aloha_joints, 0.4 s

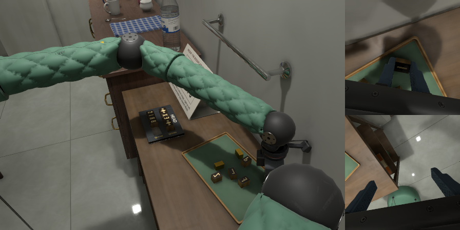R joints 94 37 -86 89 92 -96 52, 869 -176 219, 0 0 -100, 0 -100 0, 110. L joints 90 26 -101 68 91 -74 29, 993 142 30, 9 -2 -100, -24 -97 0, 29. Torso joints 495. Camera 740 -351 711, -4 77 -64, 100 0 -7
[1.563, 0.457, -1.755, 1.193, 1.580, -1.298, 0.499, 0.26, 1.637, 0.654, -1.496, 1.553, 1.613, -1.682, 0.903, 1.00, 0.495]

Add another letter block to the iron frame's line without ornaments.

[1.579, 0.462, -1.757, 1.204, 1.589, -1.307, 0.503, 0.13, 1.640, 0.654, -1.496, 1.553, 1.614, -1.683, 0.903, 1.00, 0.494]
